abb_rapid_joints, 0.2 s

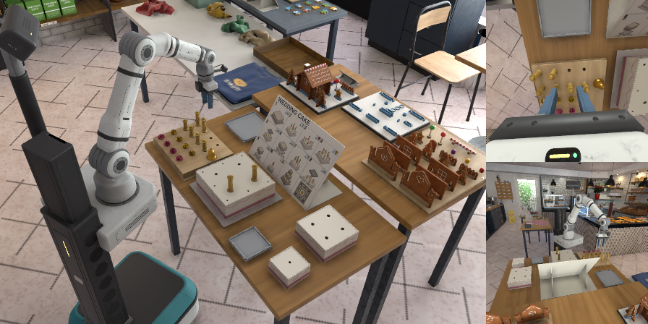R joints 4 25 98 -1 57 20, 593 -37 216, 0 -1 -100, -39 -92 1, 38. Torso joints 495. Base. Camera -712 -1072 1330, 63 41 -66, 55 -84 1
MoveAbsJ [3.6,24.8,98.2,-1.0,56.8,19.8], vmax, fine, tool0;
g_MoveTo 37.6;
Set_torso [495.2];
Set_base [0.0,0.0,0.0];

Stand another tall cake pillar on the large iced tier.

MoveAbsJ [0.1,29.2,97.4,-0.5,52.8,23.1], vmax, fine, tool0;
